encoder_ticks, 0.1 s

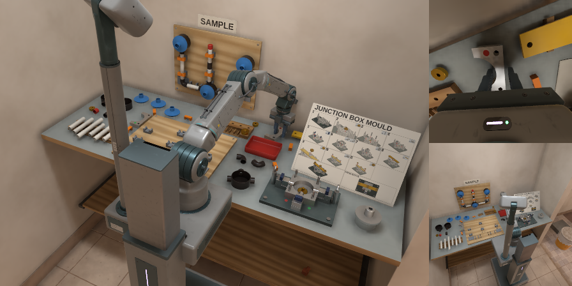R joints 4 64 -17 59 17 60 -7, 717 -142 877, -1 -1 -100, -23 -97 1, 33. Torso joints 558. Base. Camera -770 -467 1868, 74 33 -58, 43 -90 4
2097,2771,1860,2718,2238,2729,1968,33,558,0,0,2048

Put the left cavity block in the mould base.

2098,2773,1861,2720,2238,2724,1967,33,559,0,0,2048
